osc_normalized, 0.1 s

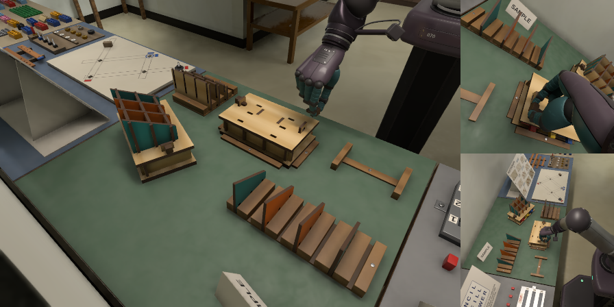R 467 -160 885, 1 4 -100, 99 -13 1, 3, tips 15 34 124, 16 59 126, 7 45 63, -10 43 56, -22 42 51. Base. Camera 1015 41 1277, -55 -47 -69, -63 78 -2

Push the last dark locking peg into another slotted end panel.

[0.027, 0.015, -0.056, -0.001, -0.008, 0.024, 1.00, 0.000, 0.000, 0.000, 0.000, 0.000, 0.000, 0.000, 0.000, 0.000, 0.000, 0.000, 0.000, 0.000, 0.000, 0.000, 0.000, 0.000, 0.000]
